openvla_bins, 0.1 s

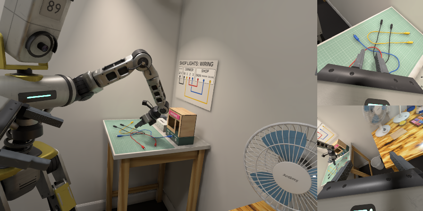R -220 71 362, 77 40 50, 24 53 -81, 110. L -120 119 1071, -70 53 48, 48 -15 86, 31. Base. Camera 1256, 9 -97 -21

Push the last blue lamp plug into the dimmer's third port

128 128 128 128 128 128 255 124 127 128 128 114 125 71 128 128 128
